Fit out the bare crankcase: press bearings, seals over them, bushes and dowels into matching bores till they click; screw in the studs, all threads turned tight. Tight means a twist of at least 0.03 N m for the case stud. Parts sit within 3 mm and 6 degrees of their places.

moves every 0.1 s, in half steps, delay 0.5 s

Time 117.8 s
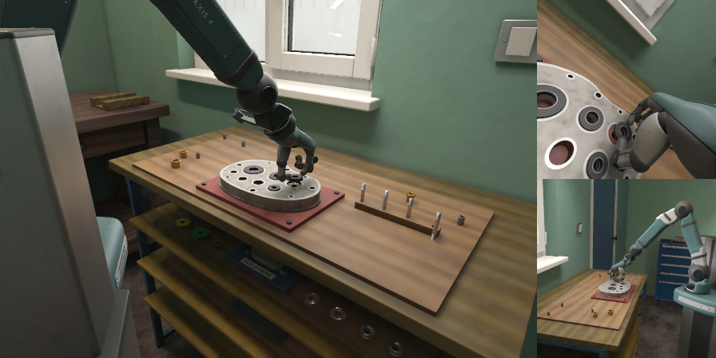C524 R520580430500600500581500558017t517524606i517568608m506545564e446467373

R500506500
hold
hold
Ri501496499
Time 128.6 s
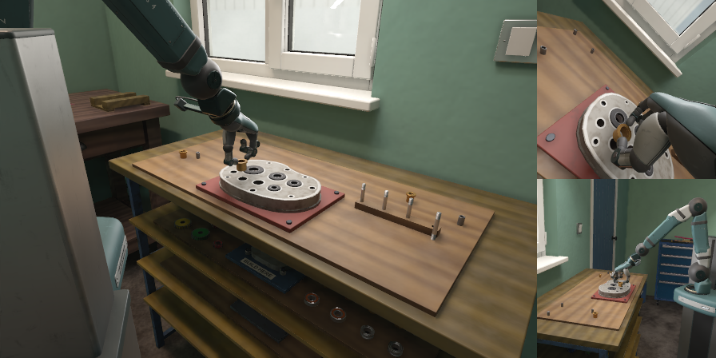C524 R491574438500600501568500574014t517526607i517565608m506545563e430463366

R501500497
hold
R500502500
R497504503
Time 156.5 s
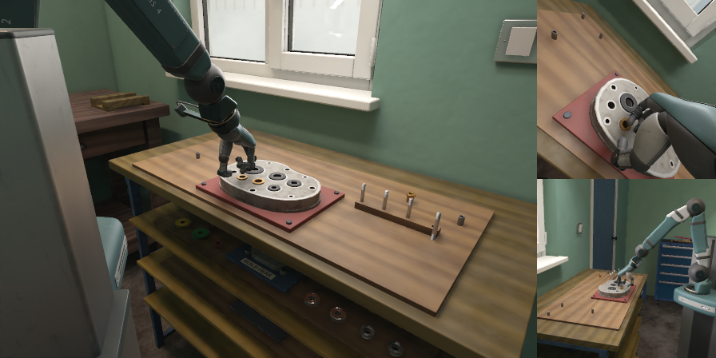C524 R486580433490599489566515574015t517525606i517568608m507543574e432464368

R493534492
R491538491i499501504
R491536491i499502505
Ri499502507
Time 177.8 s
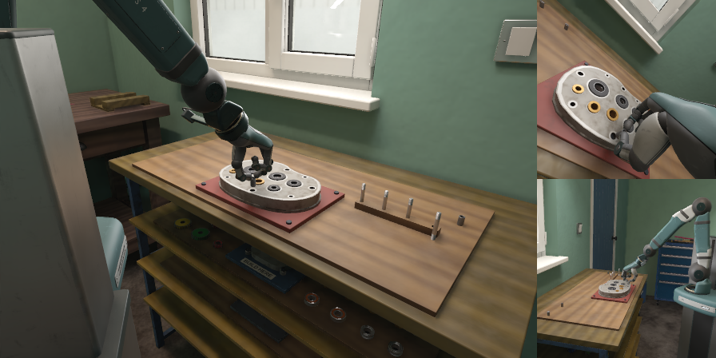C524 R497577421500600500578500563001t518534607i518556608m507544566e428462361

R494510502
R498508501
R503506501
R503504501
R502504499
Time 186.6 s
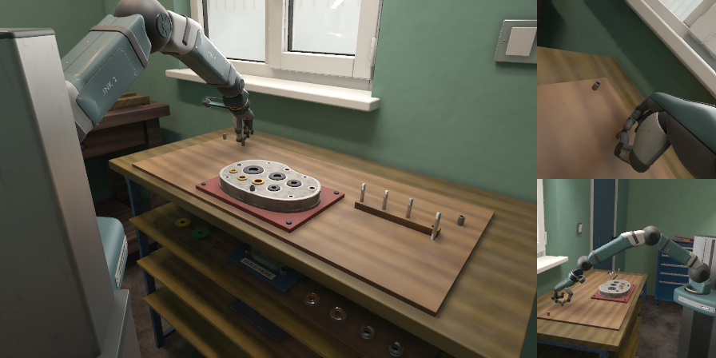C524 R484589526500600500537500593001t517534607i519556608m506543566e448501422

R545482403498514501500
R545486401498514501500
R545486401500516500500
R547488402500516500500
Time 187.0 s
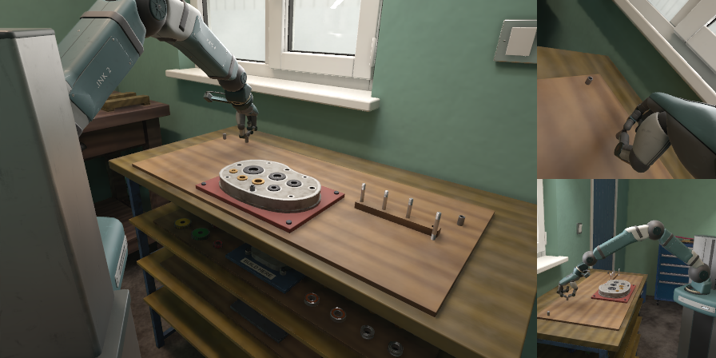C524 R488583516500600501541499591001t517534607i519556608m506544565e448492415

R547490400498516501500
R547492400498518501500
R547492402498518501500
R546494404498518501500
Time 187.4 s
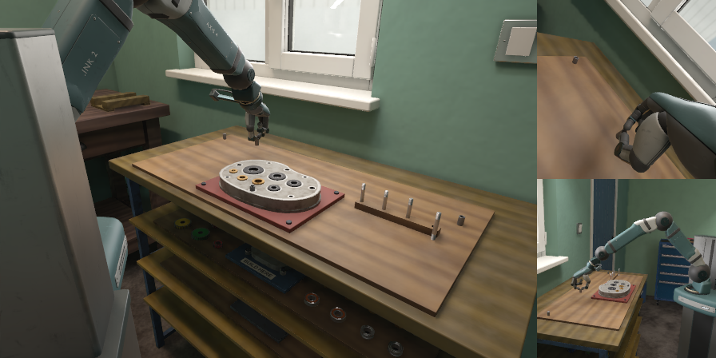C524 R497579495500600500550500587001t517534607i519556608m506544565e449481402

R541498415500518500500
R535500427500514500500
R527502447498510501500
R518504466498506501500
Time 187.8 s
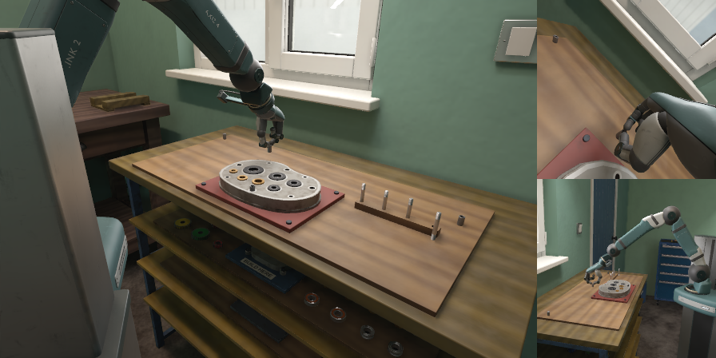C524 R507577474500600501561500579001t517534607i519556608m506544565e448474391

R511504482
hold
R501500497500500500500
hold
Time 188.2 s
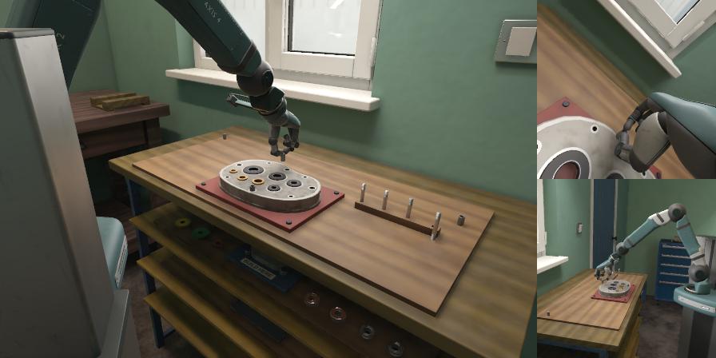C524 R515576456500600501571500571001t517534607i519556608m506544565e448471382

hold
R496506501
R491510505500498500500
R493512504
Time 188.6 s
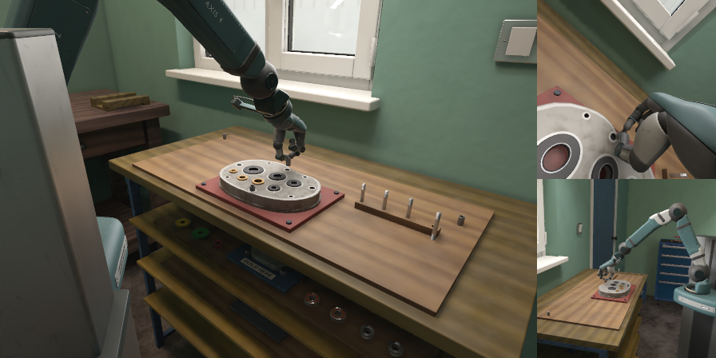C524 R517577451500600500573500569001t517534607i519556608m506544565e448470381

R499510503
R501506502
R503504501
R502504499
R502504499
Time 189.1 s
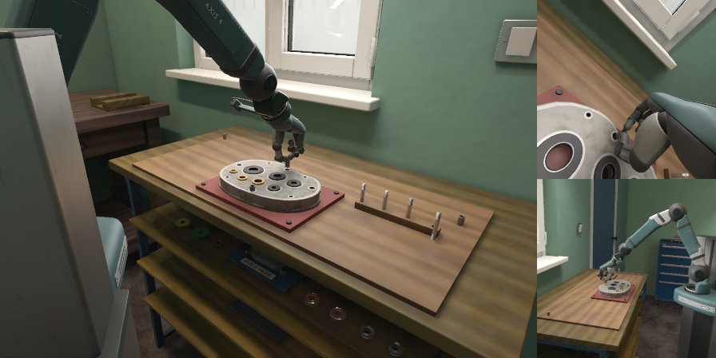C524 R517578452500600500572500569001t517534607i519556608m506544565e448471381

R500504500
R500504500
R500504500
hold
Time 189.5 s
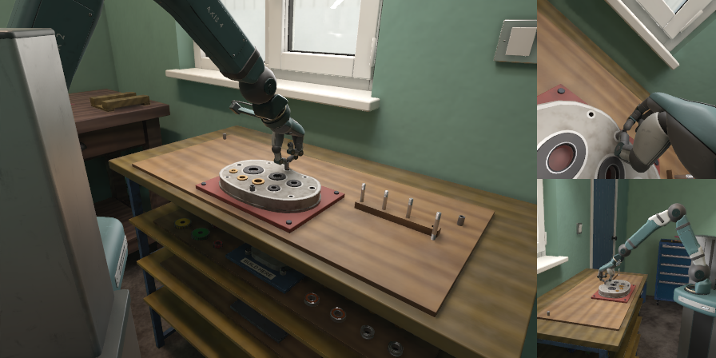C524 R517580452500600500572500569001t517534607i519556608m506544565e449471382

hold
Rt502509496i502492495
R501504497t502516491i503485490
Rt503519489i504483488
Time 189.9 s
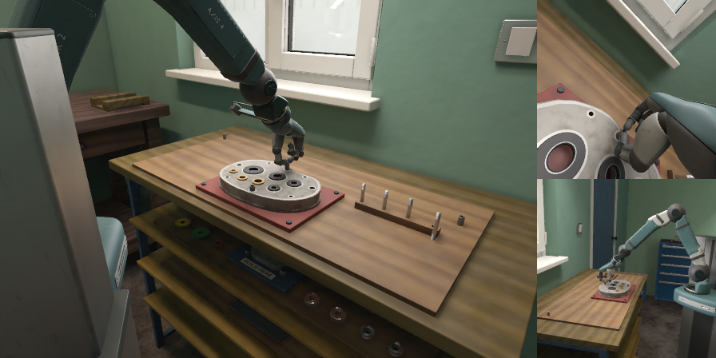C524 R517580452500600500572500569001t517534607i519556608m506544565e450471383

R499506498t502520488i503482487m500500499
R499512498t503521488i504481487
R499516496t503521487
R497520497i504480486m500500499
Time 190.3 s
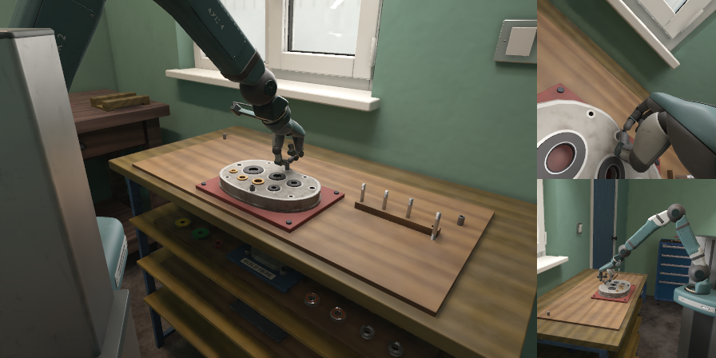C524 R517580452500600500572500569001t517534606i519556608m506544565e450471383

R497524497t503522486
R497526499
R499528498t502524485
R499530498
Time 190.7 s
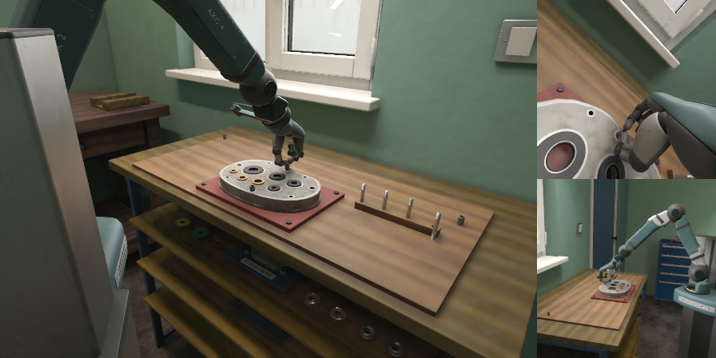C524 R517581452500600500572500569001t518534606i519556608m506544565e450471383

hold
hold
R499532498
R497536499i504479487m500501499
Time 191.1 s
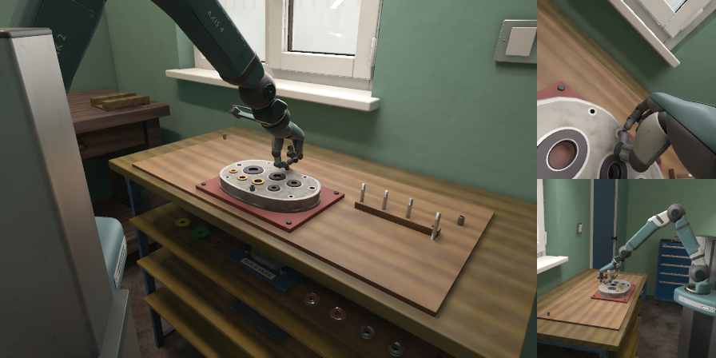C524 R517582452501600501572499569001t518534607i519556607m506544564e450472383

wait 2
R499540498
R499542496
R497536497
hold
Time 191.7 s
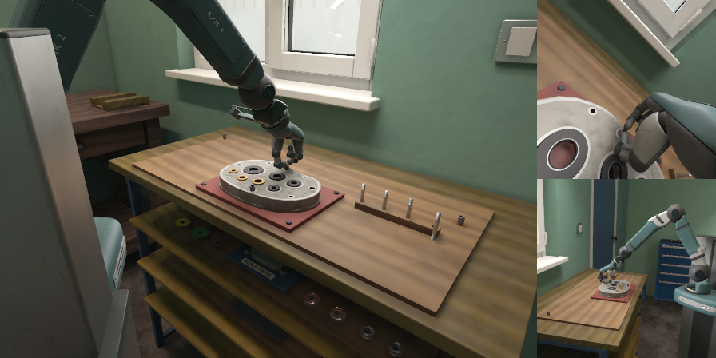C524 R517582452501600501572499569001t518534606i519556606m506545564e450472383

hold
R497518499t501512495i502488494
R499504498t500501500i500499500
R499500498t500498500i500502500
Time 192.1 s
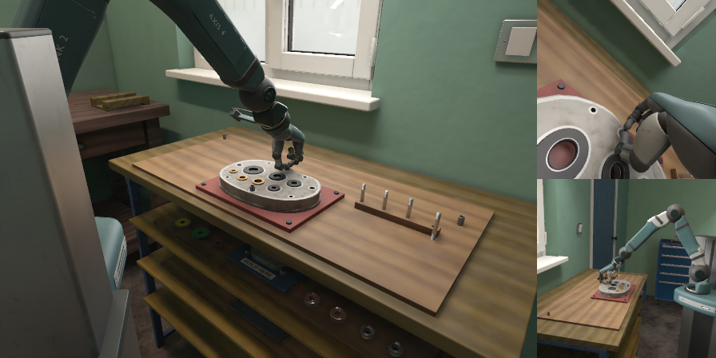C524 R517583452501600501572499569001t517535605i519557607m506545563e451472384

R500498500500500500500t500495500i500504500
R500492500t500494501i500505500
R501486502t500498500i499505500m500500501
R503480501t500499500i499504500m500499505
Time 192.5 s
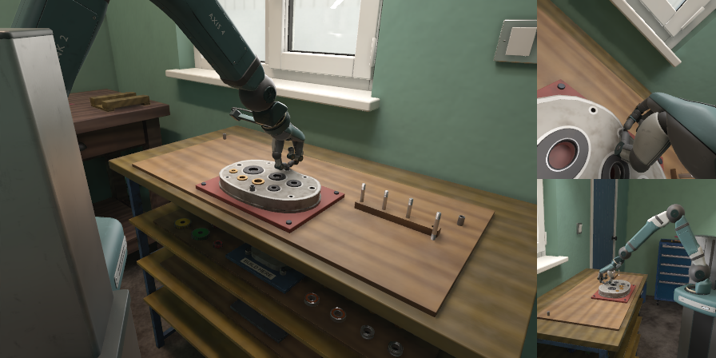C524 R517583452500600500572500569001t517535605i519557608m506545563e451472383

R504478499m500500506
R516480490500504500500t500500501m500500506
R533482480500508500500t500500501m500500506
R559486468500514500500m500499505
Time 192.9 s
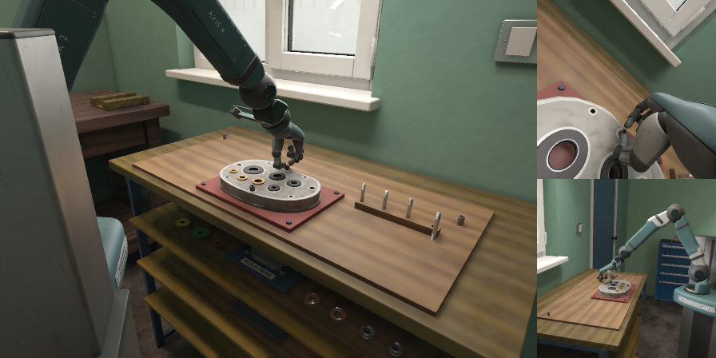C524 R517582452500600500572500569008t517530606i519561608m506545563e450472383

R578490457500516500500m500499504
R587494452500518500500
R590498449500518500500
R592500446500518500500
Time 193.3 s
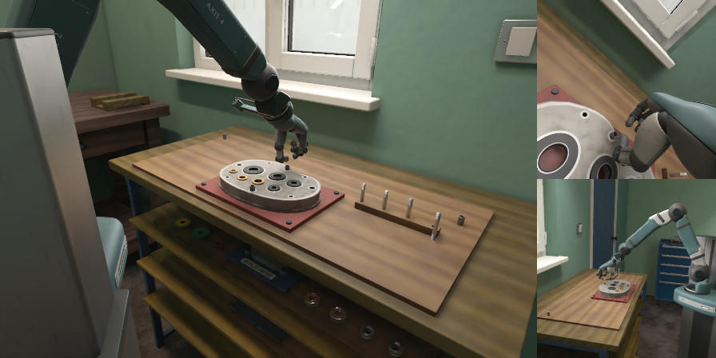C524 R519577451500600500574500568009t517530606i518564608m506545569e449471381

R591504444500518500500
R591504444499516498500
R592504446499516498500
R592506446500516500500
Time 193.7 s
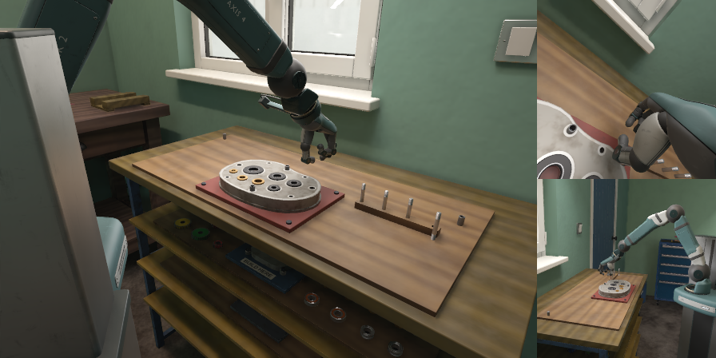C524 R536575442500600500582500558009t517530606i518564608m506544574e454472380

R592508446499516498500
R590510447499514498500
R590510447499514498500
R590512447499512498500
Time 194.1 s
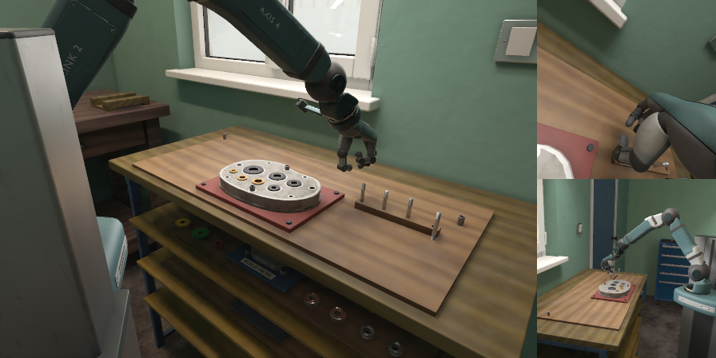C524 R556575431500600500588500547009t517530606i518564608m506544574e464477379

R588514447499512498500
R585518451499512498500
R579520452499510498500
R565522461499508498500
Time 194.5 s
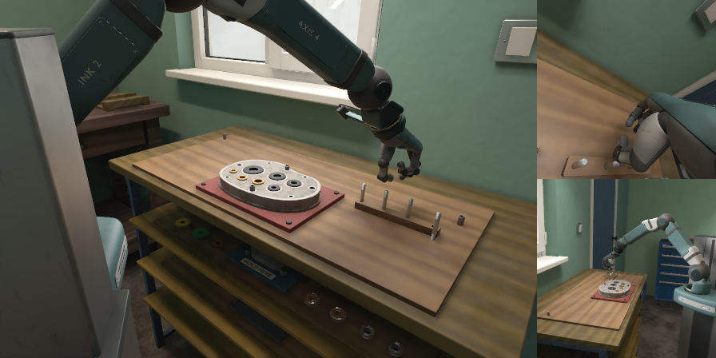C524 R575577420499600500593501536009t517530606i518564608m506544574e475484377

R547522471501506497500
R528520482502504499500
R514516491500502500500
R505508496
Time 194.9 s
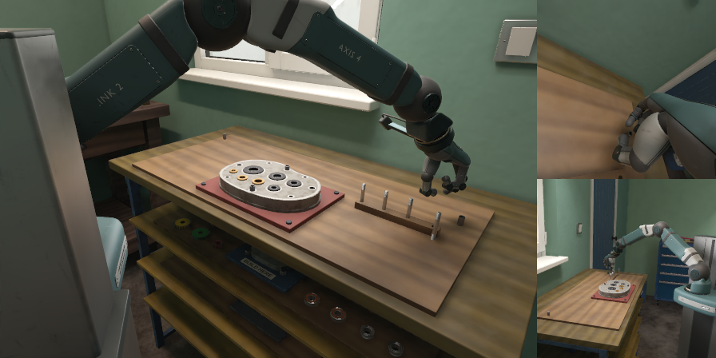C524 R594581409499600500596501528009t517530606i518564608m506544574e487496375

hold
hold
R499508504
R498516507
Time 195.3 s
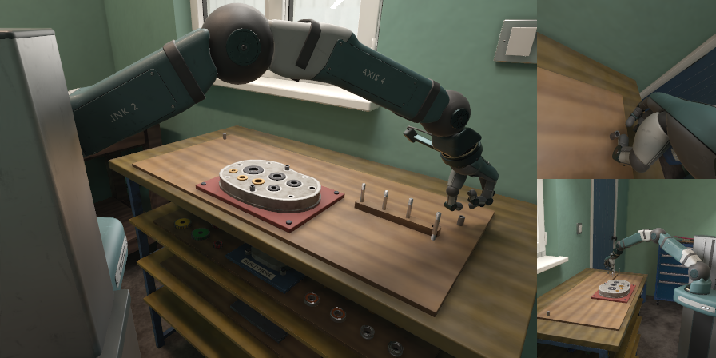C524 R604585404499600500597501524009t517530606i518564608m506544574e494506374

R500518506
R499516503
R500512500
R500508500
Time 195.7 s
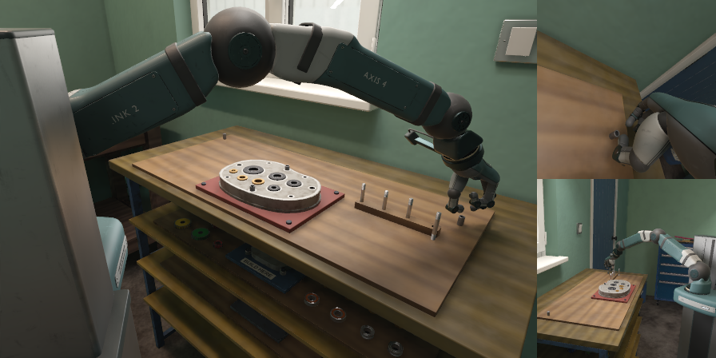C524 R604586404500600500597500524009t517530606i518564608m506544574e495507374

R500504500
hold
hold
Rt500505500i500495500
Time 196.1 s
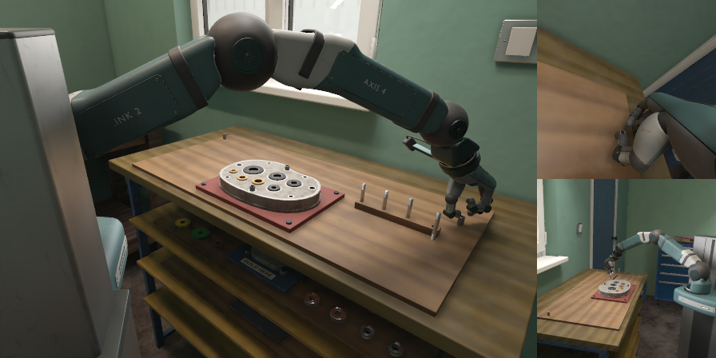C524 R604590405500600500597500524009t517530606i518564608m506544574e495509374

hold
Ri500495500
Ri501495500
Ri500495500
Rt500501500i501495500
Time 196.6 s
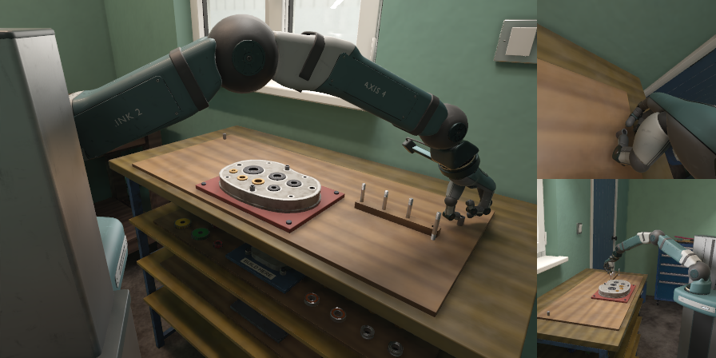C524 R604590405500600500597500524009t517530606i518564608m506544574e496509374

Rt500498499i500499499
Rt501501498i501498498m500500498
Rt501502498m500500497
Rt501503499i501497499
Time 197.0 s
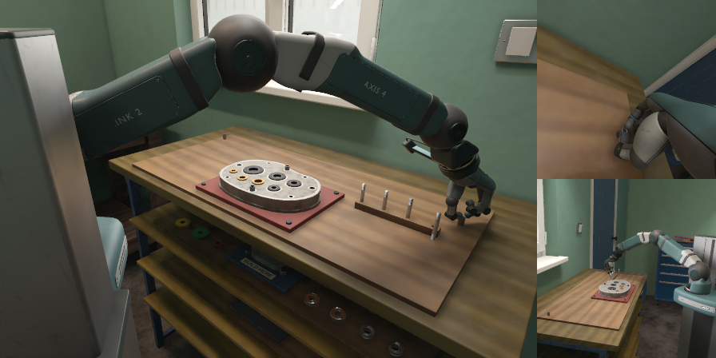C524 R604590405500600500597500524001t517535606i518558608m506544574e496509374

Rm500500497
Rt500503499i500496498m500500497
Ri500496498m500500497
R500498500m500500497
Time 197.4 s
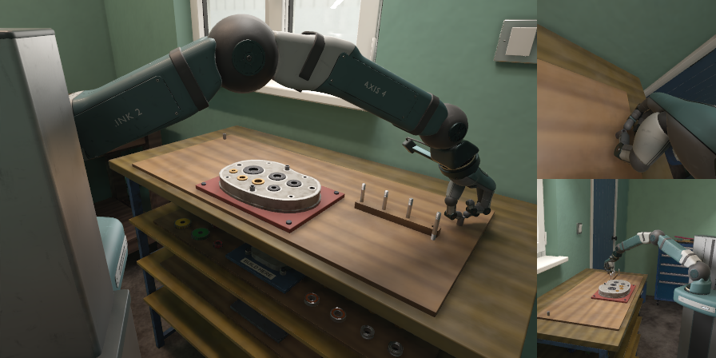C524 R604590405500600500597500524001t517534606i519556608m506544573e496509374

R500494500
R500490500t500504498m500500497
R498484501
R492470503
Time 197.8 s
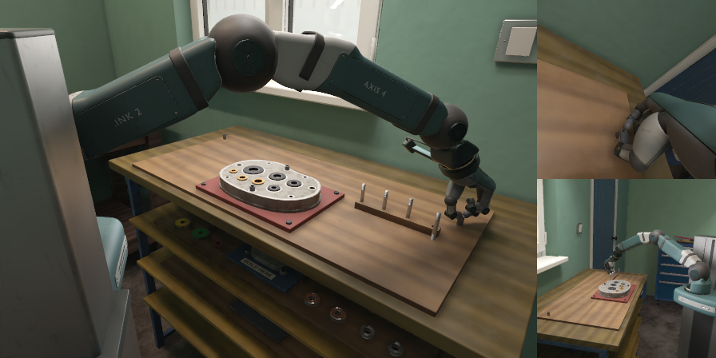C524 R604590405500600500597500524001t518534606i519556608m506544569e496509374

R483456506500498500500
R458444512499496498500
R430444519500494500500
R411454523500492500500
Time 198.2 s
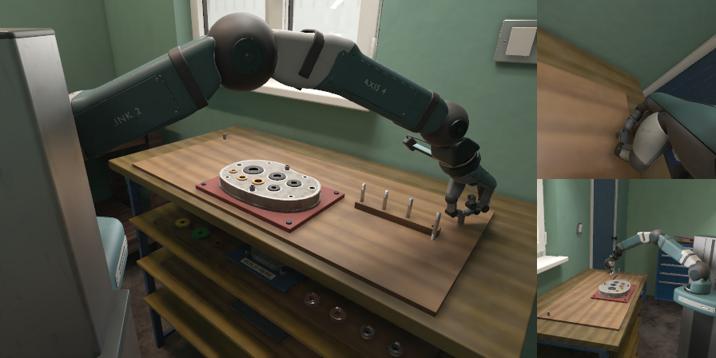C524 R604589405500600500597500524001t518534606i519556608m506544566e495509374

R401468527500492500500
R398480530501490502500
R398486530499490503500
R396492530499490503500
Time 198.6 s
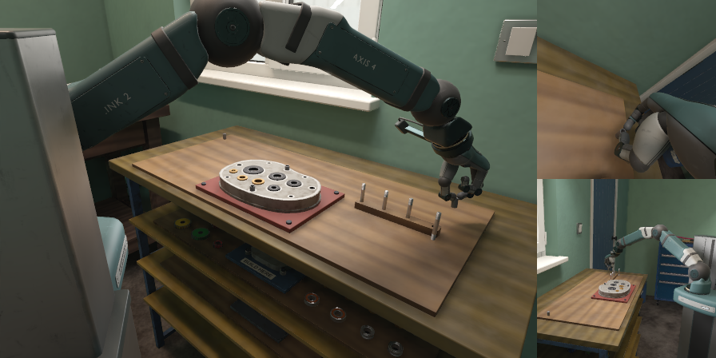C524 R597579407500600500597500526000t517534606i519556608m507544565e491501374

R394496531501488502500
R394502531501488502500
R396506530501486502500
R399508532499486503500
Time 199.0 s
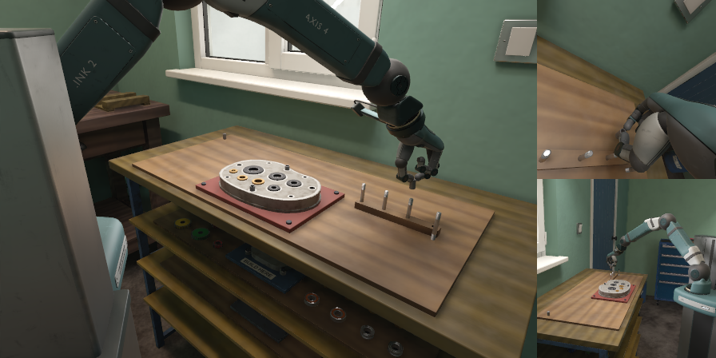C524 R576573412501600500595499533000t517534606i519556608m507544565e476484374

R406510529501486502500
R420514525501488502500
R437516521501490502500
R461514515
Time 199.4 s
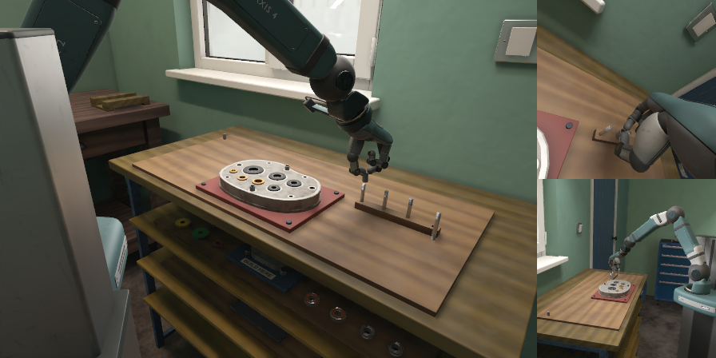C524 R553572418501600500591499541000t517534606i519556608m507544565e461474373

R478512510501496502500
R489508506
hold
hold
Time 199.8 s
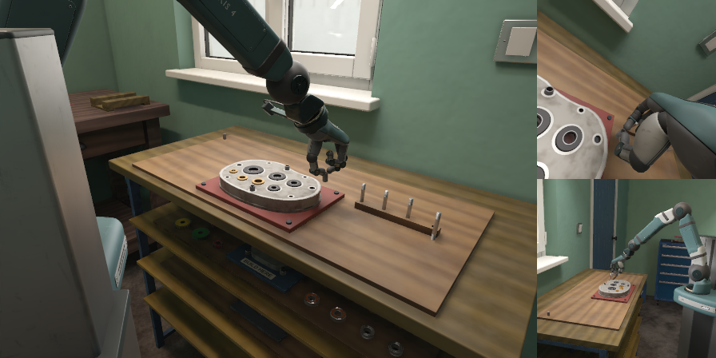C524 R534575423501600500587500549000t517534606i519556608m507544565e451469372

hold
R500500500503504501500
R500502500505508503500
R497504499508512504500
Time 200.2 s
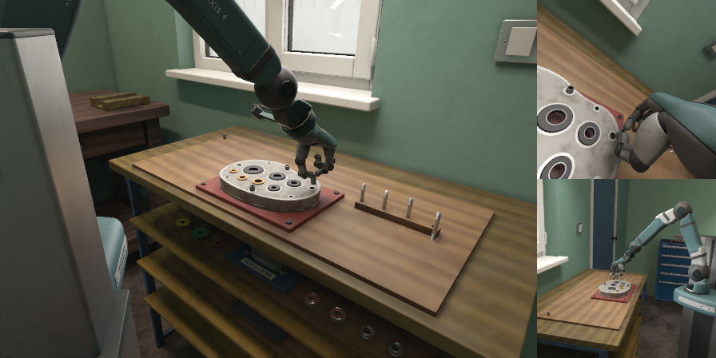C524 R530577425500600500586500551000t517534606i519556608m507544565e449468372

R497506499511518507500
R498504501513518506500
R500504500510516505500
R500502500508510504500
R500502500504506501500
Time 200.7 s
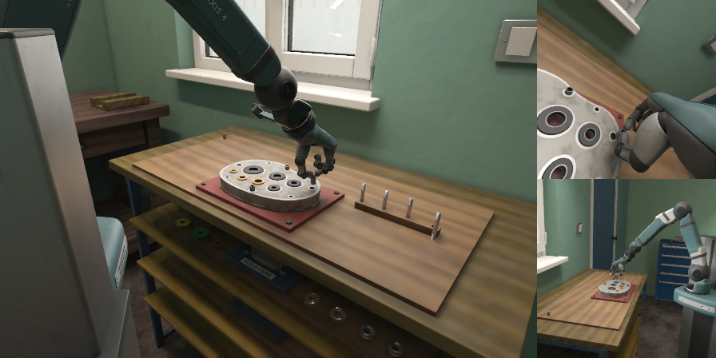C524 R530577425499600502587500549000t517534606i519556608m507544565e449468372

R500506500
R499508498
R500506500
R502504499
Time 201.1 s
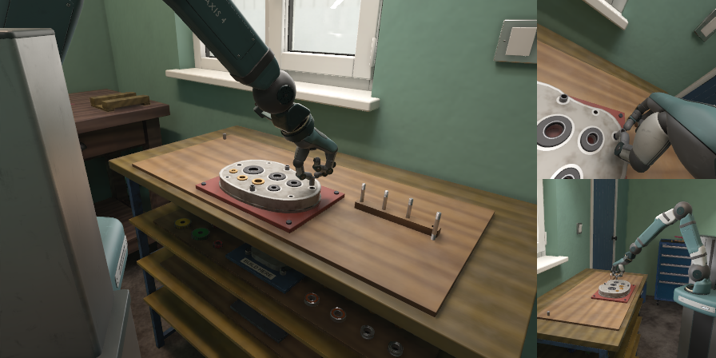C524 R529578425495599510593500537000t517534606i519556608m507544565e449468372

R502504499
R502504499
R500504500
R500504500
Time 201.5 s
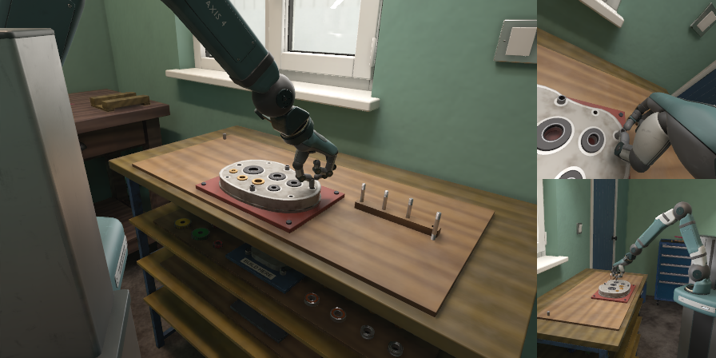C524 R529579425495599512594500535000t517534606i519556608m507544565e450468372

hold
R500504500
hold
hold
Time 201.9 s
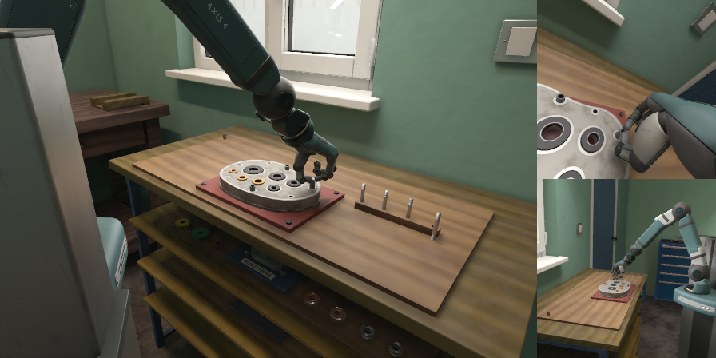C524 R530580425495599512594500535000t518534606i519556608m507544565e450469372

R500504500498498501500t501509496i502491496
R498502501496494499500t501516491i503485491m500500501
R499502503491486497500t503522486i505480485m500501500
R499502503487480494500t503523485i504479485m500501499
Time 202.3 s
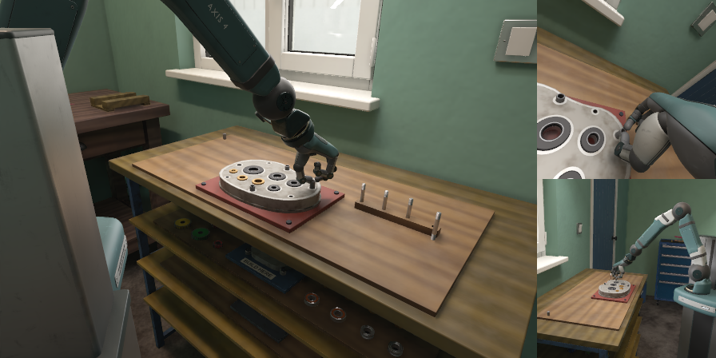C524 R530580425496599512594500535000t517534606i519556608m507544565e450469372

R500502500487482494500i505479484m500501498
R500502500490484495500
R498502501492488496500m500500498
R500502500495492497500
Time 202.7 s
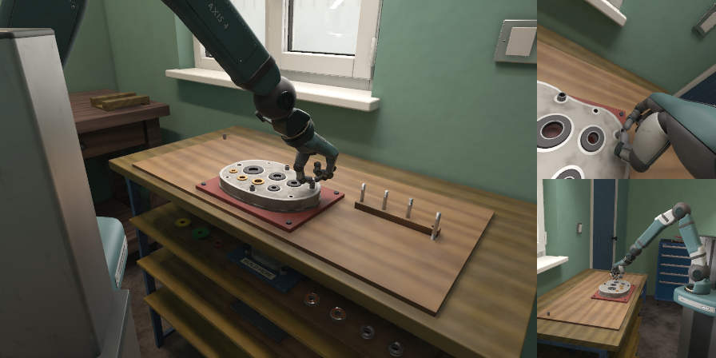C524 R530580425496599510593500538000t517535606i519556608m506544565e450469373

R500506500
R499508498
R497512499
R497518499
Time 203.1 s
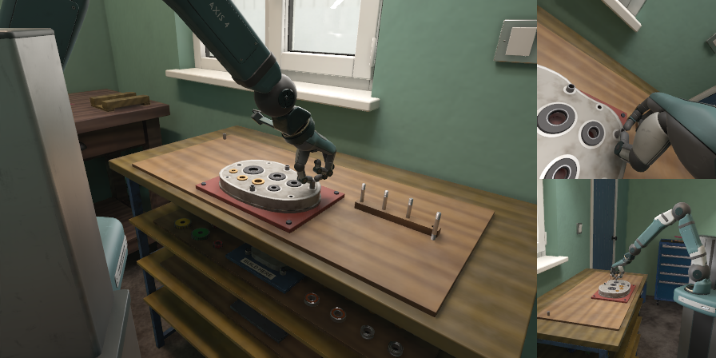C524 R530580425500600501587500550000t518535607i519556608m507545564e451469373

R497526497
R496532495
R496534495
R497536497
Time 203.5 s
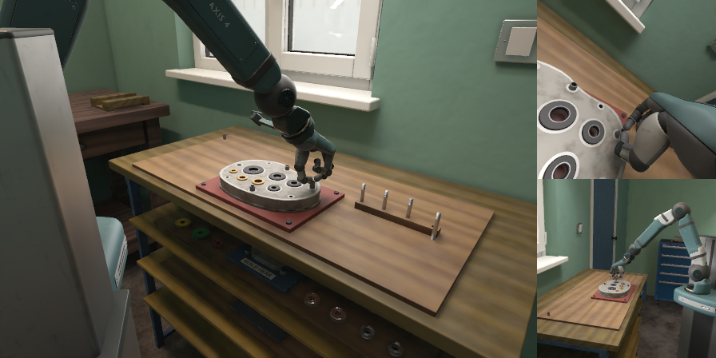C524 R530580425501600500586499552000t518535607i519556608m507545563e451469373

hold
hold
R497514497t502518490i504483490
R499502498t500506497i501493497
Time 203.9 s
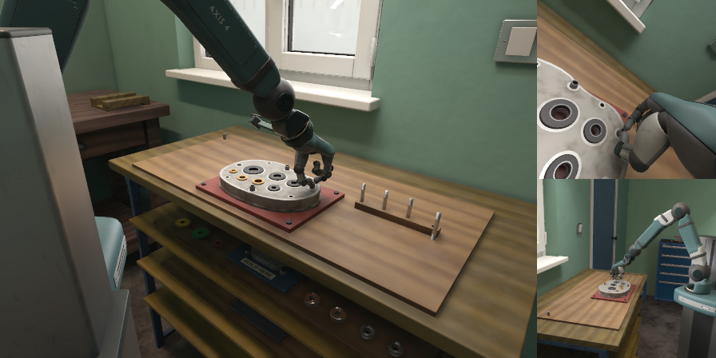C524 R530582425501600501586499552001t518535606i519556607m507545562e451469374

R499498498t500499500i500501500
R499496498t500496500i500503500
R499490498t500494500i499505499
R502486499t500495501i499507500m500499505
